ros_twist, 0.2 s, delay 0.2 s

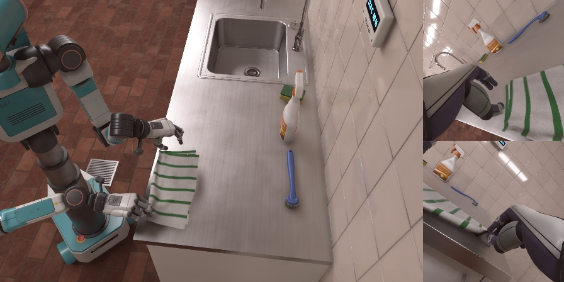R 532 152 35, 45 46 -76, 54 54 64, 0, tips 17 45 119, 23 59 122, 5 56 121, -8 28 64, -17 31 56. L 378 356 77, 1 26 -97, -24 -94 -25, 41, tips 15 -20 122, 24 -76 123, 6 -76 123, -9 -31 78, -18 -32 70. Camera 1073 -14 1052, -49 39 -78, 62 78 0

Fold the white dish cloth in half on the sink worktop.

right_twist: {linear: {x: 0.000, y: 0.000, z: 0.000}, angular: {x: 0.00, y: 0.00, z: 0.00}}
right_gripper: {position: 0.000}
right_thumb: {thumb_x: 0.000, thumb_y: 0.000, thumb_z: 0.000}
right_index: {index_x: 0.000, index_y: 0.000, index_z: 0.000}
right_middle: {middle_x: 0.000, middle_y: 0.000, middle_z: 0.000}
right_ring: {ring_x: 0.000, ring_y: 0.000, ring_z: 0.000}
right_little: {little_x: 0.000, little_y: 0.000, little_z: 0.000}
left_twist: {linear: {x: 0.018, y: 0.041, z: -0.051}, angular: {x: -0.46, y: -0.01, z: 0.24}}
left_gripper: {position: 0.044}
left_thumb: {thumb_x: 0.000, thumb_y: 0.000, thumb_z: 0.000}
left_index: {index_x: 0.000, index_y: 0.000, index_z: 0.000}
left_middle: {middle_x: 0.000, middle_y: 0.000, middle_z: 0.000}
left_ring: {ring_x: 0.000, ring_y: 0.000, ring_z: 0.000}
left_little: {little_x: 0.000, little_y: 0.000, little_z: 0.000}
